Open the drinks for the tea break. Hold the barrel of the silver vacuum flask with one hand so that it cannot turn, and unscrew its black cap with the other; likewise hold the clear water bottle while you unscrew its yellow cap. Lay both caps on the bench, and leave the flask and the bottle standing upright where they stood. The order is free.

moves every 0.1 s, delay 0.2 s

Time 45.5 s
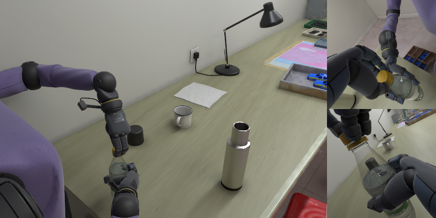C531 R464663424434538565570500571048t516506606i526569607m507569607e477660303 L466637422500600500445500584021t512478605i526441606m507441606e389599471

L499498500500486500500e494491504
L499498500500486500500t515463482m500515494
L499498500500486500500
R499500500t498532496m500485497 L499498500501486500500
L499499500501486500500t517463482
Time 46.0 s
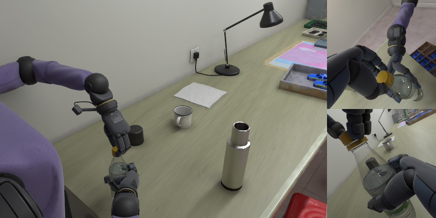C531 R464663424434538565570501571048t516506606i526569607m507569607e478660304 L466637421500600500429500570021t509478605i526442606m507442606e386595473

Rm500484496 L499499499500486500500
L499499500500486500500t517462481
Rm500482496 L499499500500486500500
L499499499500489500500
L499499499t512464483i500524488m500513495
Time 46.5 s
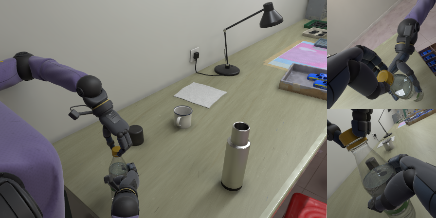C531 R464663424434538565570500571048t515506606i526569607m507569607e477660304 L466637422500600500414500551021t513479605i526442606m507442606e384592474

Lt511470488i500520491m500511496
Lt511471489i500519492m500510497
Rt500532496m500483496
L499499499500493500500t508469488i500520491m500511496
L499499499500480500500t506467487i500522490m500512496
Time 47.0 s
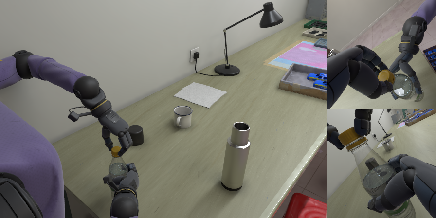C531 R463663424434538565571500571048t515506606i526569607m507569607e477660303 L466637422500600500409500542023t519480606i526442607m507442607e384590474

L498500498501469500500t505466486i500523489m500513495e506499496
L499500498501462501500t505463483i500525487m500514494e511514494
L499500499500458500500t505461481i500526486m500515494
L500500499500453500500
L500500499500449500500
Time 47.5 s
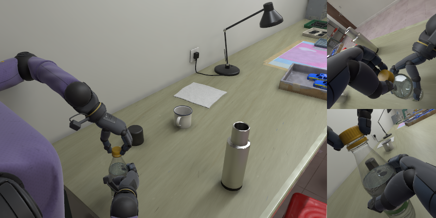C531 R464663424435538566571500571048t516506606i526569607m507569607e477660303 L466637421500600501400500502023t520480606i526442606m507442606e386591472

L500500499500448500500e532496471
L500500500501448500500
L499500500501448501500e530492465
L499500500501450501500e526490466
L499500500501457500500e520492471
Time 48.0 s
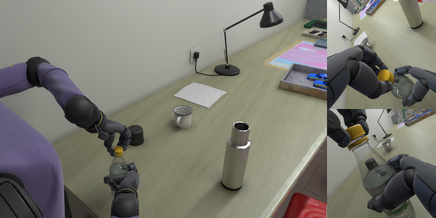C531 R464663424435537566571500571048t516506606i526569607m507569607e477660303 L466636421500600499446499416022t519480605i526442606m507442606e401591460

Rt500531496m500485497 L499500500501467500500e513489477
L499500500500482500500
Rm500483496 L499500500500494500500
hold
hold
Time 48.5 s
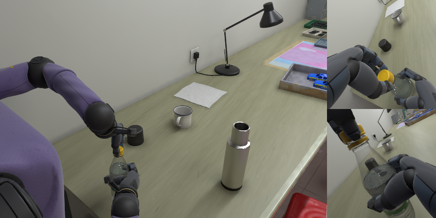C531 R464663424434538566571500571048t516506606i526569607m507569607e477660304 L466636421499600500500500400022t518480605i526442606m507442606e410585446

L499499500
hold
Lt506462482
hold
hold
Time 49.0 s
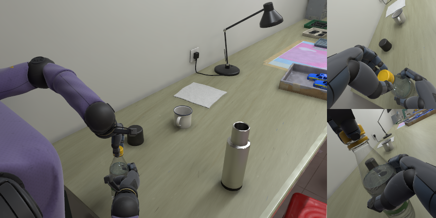C531 R464663424434537566571500571048t516506606i526569607m507569607e477660304 L466636421499600500501500400022t518480605i526442606m507442606e410585446

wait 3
Lt506465485i500524488m500513495
L499500500t502483496i500511496m500506498
L499500500500499500500t500501500i500499500m500499500
Lt500502500i500497500m500497500
Rt501531496m500484496 Lt501504500i500496500m500496500
L499500500500503500500t500511500i500488500m500488500
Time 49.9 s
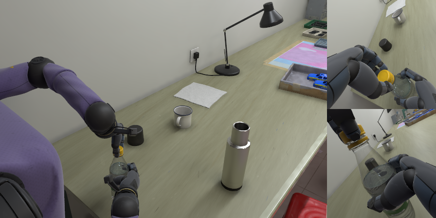C531 R464663424435538566571500571048t516506606i526569607m507569607e477660304 L466636421499600500501500400023t518481606i526442606m507442606e410585446

L499499500500515500500t500511500m500490500
L498498500500529499500t499506500i500493500
L498499500500542499500
L498499500500551500500t499499500e474502534
L498499500500555500500
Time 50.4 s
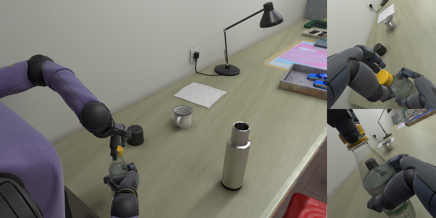C531 R464663424435537566571500571048t517506606i526569607m507569607e477660304 L466637421499600500480500402047t517492606i526429607m507429607e407584450

L498499500500555500500
L499498499500552500500
L499498499499549500500
L499498500499544500500e477505518
L499498500499539499500
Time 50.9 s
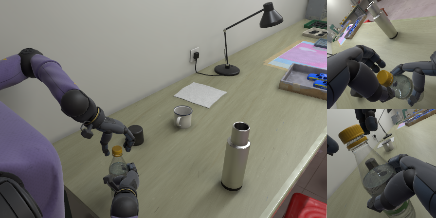C531 R464663424435538566571499571048t517506606i526569607m507569607e476660303 L466637421499600501407500463047t517491606i526429607m507429607e392586467

L499498500500536499500
L499499500500534500500
L500499500500534500500
L500499500500534499500
L499498499500534499500
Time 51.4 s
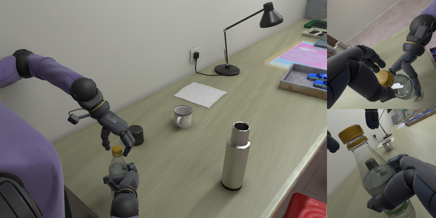C531 R464663424435538566571499571048t517506606i526569607m507569607e476660303 L466637422500600501407500535047t517491606i526429607m507429607e384590474

L498499499500534500500
L499499499500531500500
L499499499500519499500
hold
hold
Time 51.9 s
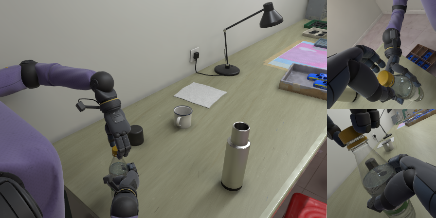C531 R464663424435538566571499571048t517506606i526569607m507569607e476660303 L466637421500600500445500583047t517491606i526429607m507429607e389598471

hold
Lt500495500i500505500m500505500
hold
Li500505500m500505500
Lt500496500i500505500m500505500
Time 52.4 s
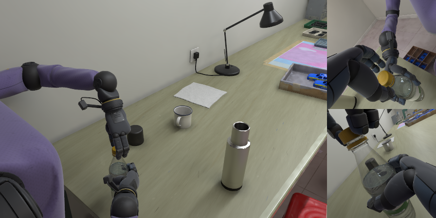C531 R464663424435538566571499571048t517506606i526569607m507569607e476660303 L466637421501600500449501586045t517490606i526430607m507430607e389599470

Lt500496500i500505500m500505500
Rt500532495i500472490m500483496 Lt500496500i500505500m500505500
Lt500496500i500505500m500505500
L499499500500499500500t500495500i500505500m500505500
L499499500500494500500t500501500i500503500m500505500
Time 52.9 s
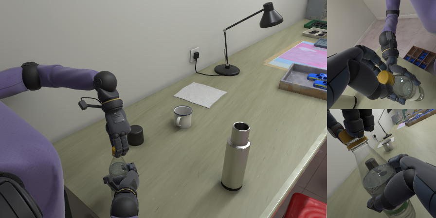C531 R464663424435538566571499571047t517506606i526569607m507569607e476660303 L466637421501600500449500586030t517484606i526438607m507438607e389599470

L499499500500486500500t500499500i500501500m500501500
L498499500500476500500t501486497i500508497m500505498
L498499500500468500500t503472492i500516493m500509497
L499499499500465500500t505464486i500522489m500512495
L499498499500465501500t506466486e497496502
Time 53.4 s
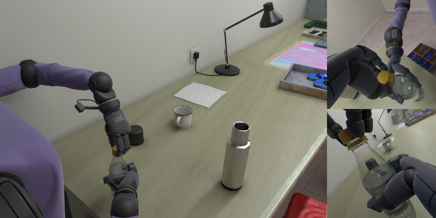C531 R464663424435538566571500571047t517507606i526569607m507569607e477660304 L466637422500600500432500574025t516483606i526442607m507442607e387597472

L499498499500466501500t506466486i500523489m500513495e501507500
L499499499500464500500
L499499499500462500500
L499499499500459500500
L500499500500455500500
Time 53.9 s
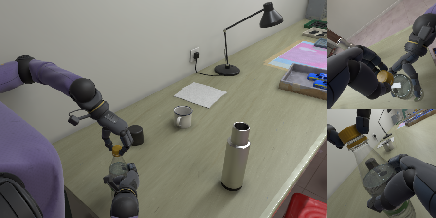C531 R464663424435538566571500571047t517507606i526569607m507569607e477660304 L466637422500600501403500524022t515480605i526442606m507442606e385594473

L500499500500451500500
L500499500500448500500e531496472
L499499499500447500500t507466486e531494468
L499499499500447500500e530489465
L499499500500449500500e526487466
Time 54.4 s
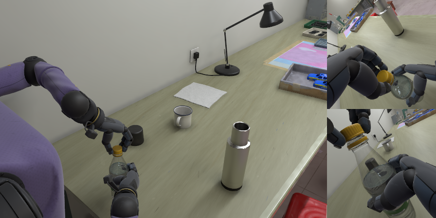C531 R464663424435538566571500571047t517507606i526569607m507569607e477660304 L466636422500600500423500436022t515480605i526442606m507442606e397592463

Ri500472491m500484497 L499499500500457500500e520487470
L499498500500468500500
L498496500500482500500
L498495500
hold
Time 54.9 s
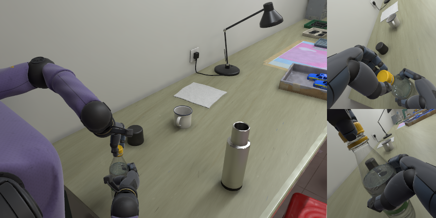C531 R464663424435537566571500571047t517507606i526569607m507569607e477660303 L466636422500600500491500400022t516480605i526442606m507442606e409586447

hold
L499498499500501500500
L499493499500506500500e498488501
L499486500500511500500e494478504
L498480501500515500500e491477507
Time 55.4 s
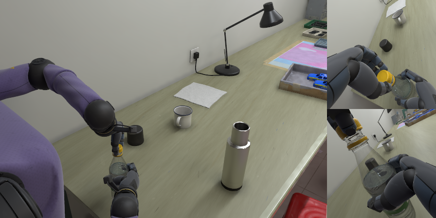C531 R464663424435537566571500571047t517507606i526569607m507569607e476660303 L466635421500600500501500400022t516480606i526442606m507442606e410586446

R499498500 L498477501500519500500e489481510
R498492500 L500475505500524500500e485485516
R496486501 L503476513500527500500e480488522
R487483507500499500500 L509485530499527500500t507466486e476496528
R475486512500497500500 L515495547499526499500
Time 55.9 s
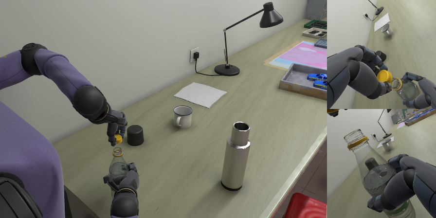C531 R464662424435538565571500571047t517507606i526569608m507569608e477660304 L467625422499600500470500405022t516480606i526442606m507442606e404575451

R464492517500496500500 L518504556500526499500
R458496520500495500500 L519510556500526499500
R455498521500495500500 L516522550500526500500
R456498521500495500500 L514534542500525499500
R461498518501495500500 L511546532500522499500
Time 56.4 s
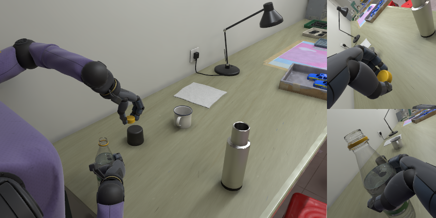C531 R449658431431538561567501575047t517507606i526569608m507569608e470666314 L475624446499600500428499431022t517480606i526442606m507442606e391579467

R468500515500496500500 L508554523500519499500
R478504510500497500500 L506557517500518499500e498534502
R486509505 L505557516501517499500e501532498
R494510501 L505556515501516499500e504534494
R498508499 L505556514500516500500e507536490
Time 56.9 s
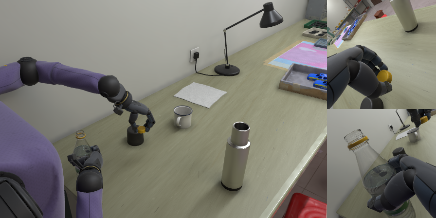C531 R430659440426538556560501580047t517507606i526569608m507569608e459670326 L481649463500600500406500465022t517480606i526442606m507442606e386597473

R500504499 L504550511500512500500e509533487
L502542507501508499500e508528486
L500532503501504499500e507522488
L499525501e506517489
L500517499500500500500e505512492
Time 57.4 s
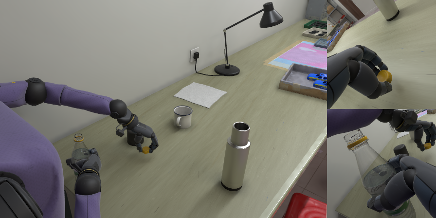C531 R429662441426537556560500580047t517507606i526569608m507569608e458671326 L484678470500600500401500490022t517480606i526442606m507442606e389614468

L500509499e504507494
L499504499
hold
hold
hold
